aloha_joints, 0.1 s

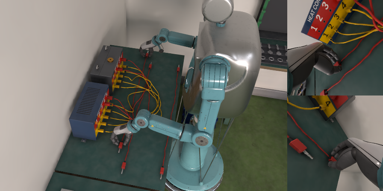R joints -4 23 9 98 15 -55 -6, 417 -421 800, 0 -21 -98, 100 0 0, 22, tips 15 28 125, 24 65 125, 7 65 125. L joints -4 12 -4 106 -4 -61 6, 416 298 799, 0 21 -98, -100 0 0, 22, tips 15 -28 124, 24 -65 125, 6 -65 125. Torso joints 385. Base. Camera 181 1093 2048, 11 -67 -73, -98 -19 3
[-0.067, 0.211, -0.069, 1.848, -0.070, -1.070, 0.104, 0.23, 0.015, -0.028, 0.124, 0.024, -0.065, 0.125, 0.006, -0.065, 0.125, -0.071, 0.394, 0.151, 1.715, 0.264, -0.956, -0.112, 0.23, 0.015, 0.028, 0.125, 0.024, 0.065, 0.125, 0.007, 0.065, 0.125, 0.385, 0.000, 0.000, 0.000]

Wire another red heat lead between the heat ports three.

[-0.066, 0.210, -0.070, 1.833, -0.073, -1.055, 0.106, 0.23, 0.015, -0.028, 0.124, 0.024, -0.065, 0.125, 0.006, -0.065, 0.125, -0.070, 0.391, 0.147, 1.701, 0.262, -0.943, -0.114, 0.23, 0.015, 0.028, 0.125, 0.024, 0.065, 0.125, 0.007, 0.065, 0.125, 0.385, 0.000, 0.000, 0.000]
